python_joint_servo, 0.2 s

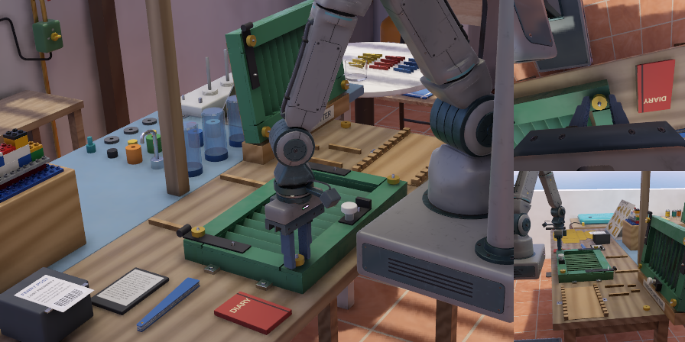R joints -64 24 -9 136 10 20 -131, 252 282 842, 0 0 -100, 5 100 0, 33. Torso joints 499. Base. Camera -571 1359 1608, 59 -70 -40, -78 -62 -6
arm.servo_j([-1.116, 0.417, -0.159, 2.382, 0.182, 0.354, -2.294])
arm.gripper.move(0.033)
torso.move(0.499)
base.move(0.000, 0.000, 0.000)

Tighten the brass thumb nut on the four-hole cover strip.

arm.servo_j([-0.983, 0.414, -0.012, 2.380, 0.007, 0.348, -2.633])
